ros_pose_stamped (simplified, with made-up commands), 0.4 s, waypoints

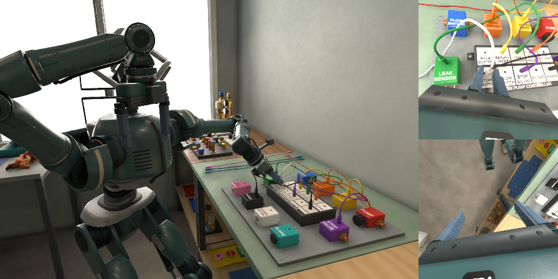R 300 -189 367, 0 0 -100, 0 100 0, 110. L 443 336 80, 59 40 -70, 56 -83 0, 20. Base. Camera 750 -601 519, -54 80 -27, 83 55 -3
right_pose: {position: {x: 0.2998, y: -0.1895, z: 0.3672}, orientation: {x: 0.000, y: 1.000, z: 0.001, w: 0.000}}
right_gripper: {position: 0.1100}
left_pose: {position: {x: 0.4431, y: 0.3362, z: 0.0797}, orientation: {x: -0.883, y: -0.268, z: -0.368, w: 0.113}}
left_gripper: {position: 0.0202}
base: {forward: 0.0000, left: 0.0000, turn_left: 0.000}

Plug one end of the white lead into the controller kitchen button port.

right_pose: {position: {x: 0.2996, y: -0.1894, z: 0.3671}, orientation: {x: 0.000, y: 1.000, z: 0.001, w: 0.000}}
left_pose: {position: {x: 0.4414, y: 0.3275, z: 0.0763}, orientation: {x: -0.839, y: -0.453, z: -0.266, w: 0.143}}
base: {forward: -0.0002, left: 0.0000, turn_left: 0.000}
